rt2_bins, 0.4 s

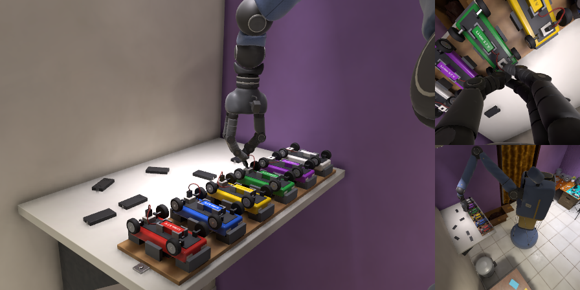R 250 -847 902, 1 3 -100, 99 16 2, 0, tips 0 -3 175, 15 2 177, -15 3 177. Base. Camera 356 108 1231, -4 -95 -31, -100 3 3

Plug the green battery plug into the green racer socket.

0 135 138 130 128 128 154 255 128 124 131 128 132 130 128 131 130 128 128 128
